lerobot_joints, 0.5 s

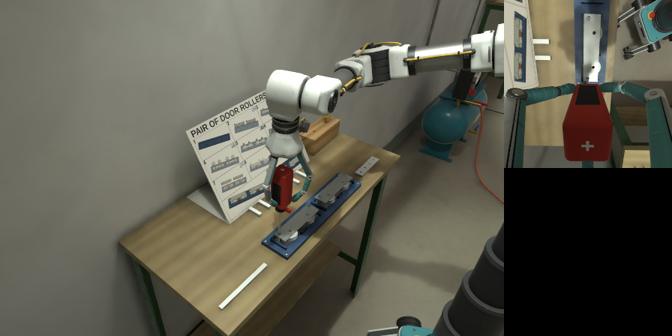R joints 72 19 -76 96 73 -100 -48, 575 10 172, 0 0 -100, -53 85 0, 44, tips 0 -29 199, 25 13 198, -24 13 199. Torso joints 482. Base. Camera 490 732 801, 18 -78 -60, -98 -21 -1
{"j1.pos": 72.0, "j2.pos": 18.9, "j3.pos": -75.6, "j4.pos": 96.2, "j5.pos": 73.2, "j6.pos": -99.9, "j7.pos": -48.4, "grip.pos": 25, "thumb_x.pos": 0.0, "thumb_y.pos": -28.7, "thumb_z.pos": 198.6, "index_x.pos": 25.4, "index_y.pos": 13.4, "index_z.pos": 198.4, "middle_x.pos": -23.8, "middle_y.pos": 13.0, "middle_z.pos": 198.6, "t1.pos": 482.0, "forward.pos": 0.0, "left.pos": 0.0, "turn_left.pos": 0.0}

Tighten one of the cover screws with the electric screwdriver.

{"j1.pos": 71.9, "j2.pos": 18.9, "j3.pos": -75.7, "j4.pos": 96.1, "j5.pos": 73.2, "j6.pos": -99.8, "j7.pos": -48.5, "grip.pos": 16, "thumb_x.pos": 1.0, "thumb_y.pos": -12.4, "thumb_z.pos": 194.7, "index_x.pos": 5.3, "index_y.pos": -1.5, "index_z.pos": 191.4, "middle_x.pos": -9.7, "middle_y.pos": 4.0, "middle_z.pos": 194.5, "t1.pos": 481.9, "forward.pos": 0.0, "left.pos": 0.0, "turn_left.pos": 0.0}
